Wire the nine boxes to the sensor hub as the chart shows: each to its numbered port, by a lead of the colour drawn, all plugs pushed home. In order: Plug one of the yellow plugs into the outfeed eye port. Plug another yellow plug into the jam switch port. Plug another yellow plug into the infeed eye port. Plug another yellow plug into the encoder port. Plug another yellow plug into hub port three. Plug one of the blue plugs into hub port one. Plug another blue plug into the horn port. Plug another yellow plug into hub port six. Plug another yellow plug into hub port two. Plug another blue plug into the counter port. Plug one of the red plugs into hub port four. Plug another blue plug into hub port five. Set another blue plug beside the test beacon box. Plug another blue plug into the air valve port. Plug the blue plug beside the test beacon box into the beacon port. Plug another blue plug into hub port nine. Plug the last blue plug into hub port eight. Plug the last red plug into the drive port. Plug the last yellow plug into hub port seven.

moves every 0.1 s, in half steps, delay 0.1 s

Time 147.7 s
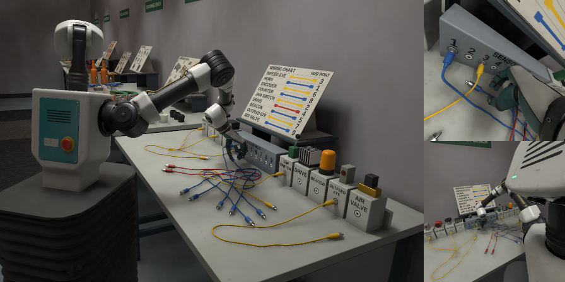C517 R532625590499600500599501517020t515529624i524565625m507565625r490540566l479539560e505523525

R497522500
R496514498
R497504500
hold
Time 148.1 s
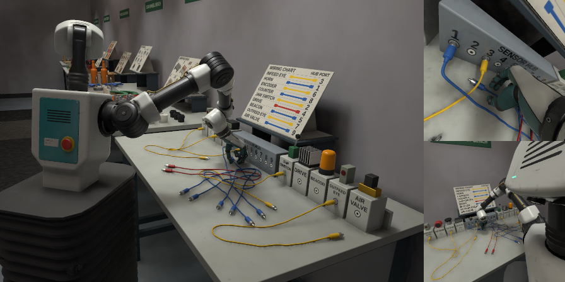C517 R532629591499600501599500517020t515529624i524564625m507565625r490540566l479539560e505525529

hold
Rt500504500i500496500m500495500
hold
Rt500505500i500495500m500495500
Rt500504500i500495500m500495500
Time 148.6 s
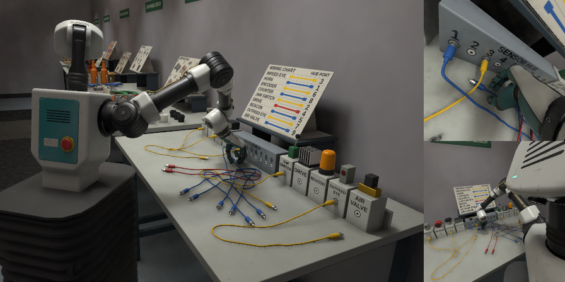C517 R532629591500600501599500517015t515531624i524562625m507561625r490540566l479539560e505525530

Rt500505500i500495500m500495500
Rt500505500i500495500m500495500
Rt500506500i500495500m500495500
Rt500507499i500495500m500495500
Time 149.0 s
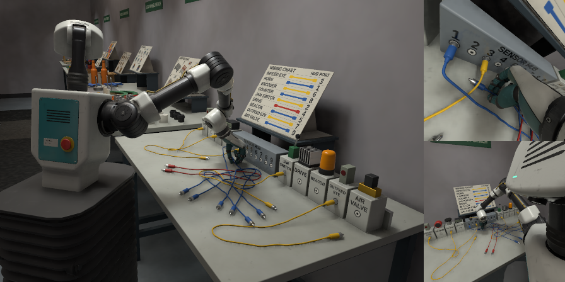C517 R532629591499600501599501517006t515534625i524556626m507555625r490540566l479539560e505525530

R501502487t500508499i500494500m500495500
R504502471t500509499i500494499m500494500
R505500455t500506498i499498499m499498499
R505496448t501515495i498494498m499493497r500500498l500500499
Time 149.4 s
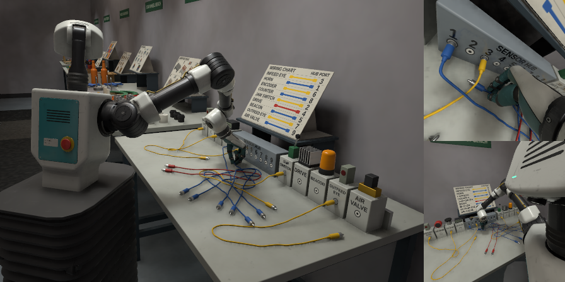C517 R532629589499600501599501517001t515535626i525551626m507551626r490540566l479539560e507526526

R502496457t502524491i497490496m498489494r500500497l500500497
Rt503528489i496487495m498487493r500500497
Rr500500497l501500497
R496494501499500498500r500500497l501501497
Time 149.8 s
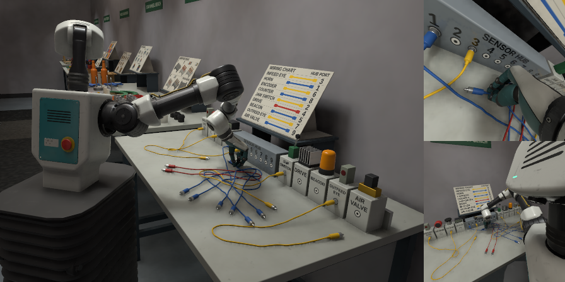C517 R534629581499600501599501517000t515536626i524548625m507550626r490540564l479539557e513533512

R497496500r500500497
Rr500500497l500500498
Rr500501497l500500498
Rl500500498
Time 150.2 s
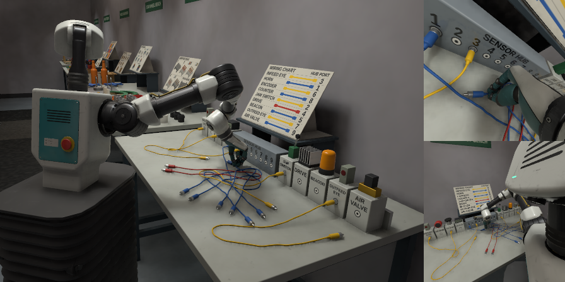C517 R534629581500600500599500517000t515537625i523548625m508550626r490540560l479540554e513533512

R500496497r500501498l500501498
hold
Rr499501499l500501499
Rr499501499l500501499
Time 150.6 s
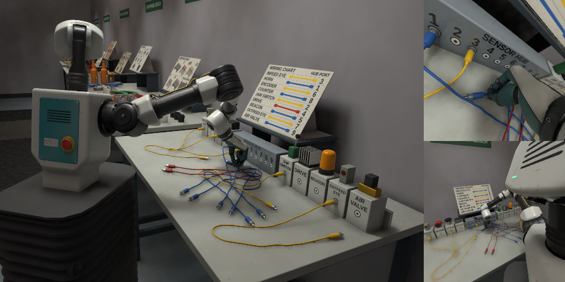C517 R534629581499600500599500517000t515537625i523548625m508550626r490541557l479540552e513533512

hold
Rr500501499
Rr500502499
hold
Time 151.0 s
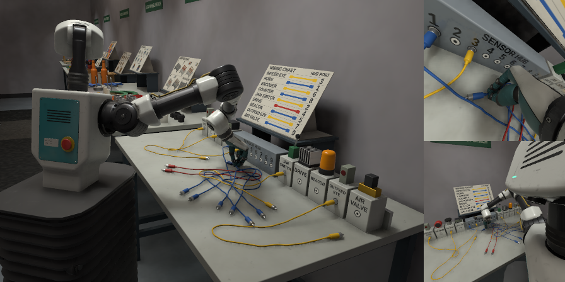C517 R534629581499600500599500517000t515537625i523548625m508550626r490542556l478541551e513533512

hold
hold
hold
hold
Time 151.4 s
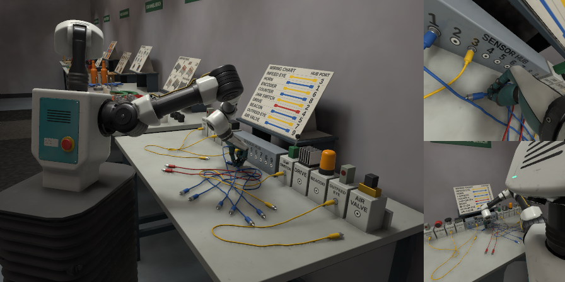C517 R534629581499600500599500517000t515537625i523548625m508550626r490543556l478541551e513533512

Rt502525490i498492496m497490494
Rt501514494i500500499m498498497r500499502l500500502
Rt500499498i501512502m499510499r500498507l500499503
Rt500492499i501517502m500515500r500498506l501498507
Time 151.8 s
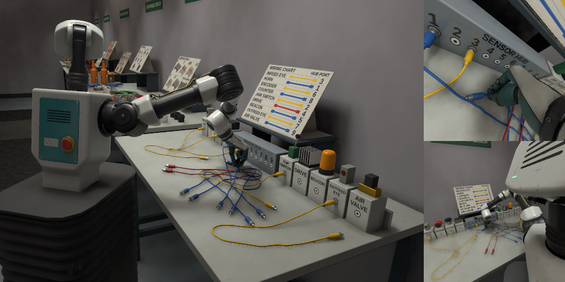C517 R534629581499600500599500517000t515536625i523547625m507550626r490543556l478541551e513533512

Rt500490500i501519500m499515501l501499504
Ri500510498m499508501r500500502
Rt500497500i500505499m499502500r500500502l500500502
Rr500500502
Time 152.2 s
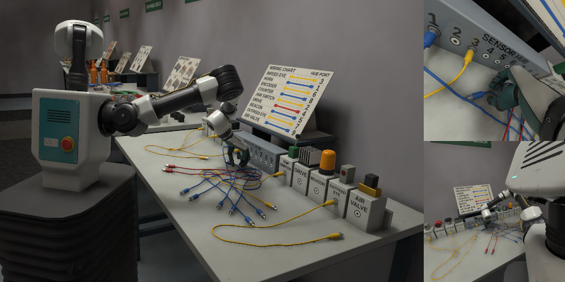C517 R534629581499600500599500517022t515528624i524565625m506566626r490541562l479540557e513533512

Rr500500502
Rl500500501
R497494500r500499501
R497486500r500499501
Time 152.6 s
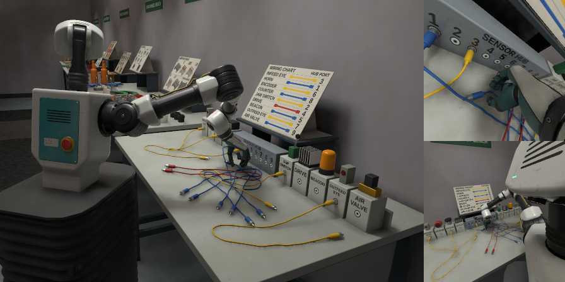C517 R534629581499600500599500517023t515527624i524566625m506566625r490541565l478539559e513533512

R497472500
R496452498
R498438497
R498432497
